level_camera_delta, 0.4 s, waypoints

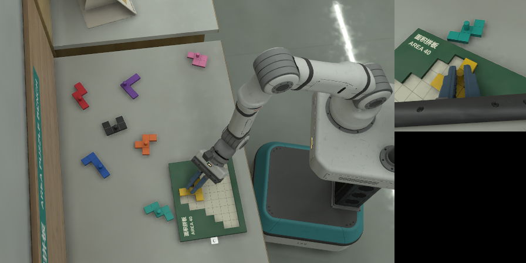R 75 1638 551, -57 59 -56, -70 0 71, 11. Base. Camera 1676, 5 91 42, 100 -6 0

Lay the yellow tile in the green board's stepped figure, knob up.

R500505500500500500496 B500500500
